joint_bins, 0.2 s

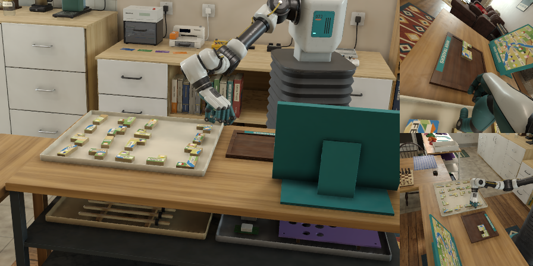R joints 39 43 69 71 -94 -64, 520 -457 53, 0 0 -100, 55 83 0, 20, tips 16 22 106, 17 70 107, 6 44 73, -10 40 65, -21 40 59. Torso joints 282. Base. Camera 2339 -663 708, -93 7 -35, 6 100 3

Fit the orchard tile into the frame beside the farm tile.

140 128 107 127 116 102 62 128 128 128 128 128 128 128 128 128 128 128 128 128 128 128 128 128 128 128
